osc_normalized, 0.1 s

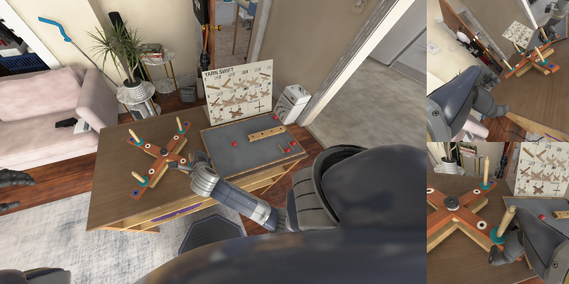R 389 -19 80, 22 34 -92, 86 -50 2, 34, tips 15 13 109, 15 80 111, 6 44 73, -10 41 64, -21 38 58. L 382 473 244, 26 -31 -91, -58 70 -41, 56, tips 15 -11 125, 21 -82 126, 4 -82 125, -13 -83 122, -27 -84 109. Base. Head -19 56. Camera 99 -21 670, 53 -18 -83, -32 -95 0

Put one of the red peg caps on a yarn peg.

[0.005, -0.002, 0.057, 0.000, 0.000, 0.000, 0.30, 0.000, 0.000, 0.000, 0.000, 0.000, 0.000, 0.000, 0.000, 0.000, 0.000, 0.000, 0.000, 0.000, 0.000, 0.000, 0.000, 0.000, 0.000, 0.000, 0.000, 0.000, -0.17, 0.000, 0.000, 0.000, 0.000, 0.000, 0.000, 0.000, 0.000, 0.000, 0.000, 0.000, 0.000, 0.000, 0.000, 0.000, 0.000, 0.000, 0.000, 0.000, 0.000]
